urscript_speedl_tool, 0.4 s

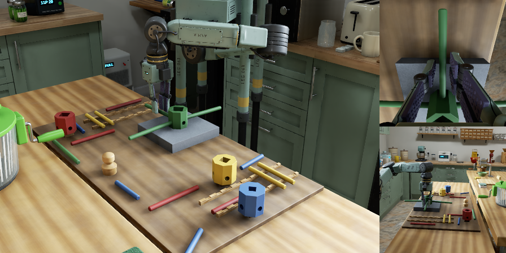R -100 546 1310, 1 100 -1, 78 0 63, 23. Base. Camera 621, 0 43 90, 100 1 0

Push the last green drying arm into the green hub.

speedl(in_tool([-0.002, -0.010, -0.042, 0.00, 0.00, 0.00]), a=5)
rq_move(206)
set_base([0.000, 0.000, 0.000])
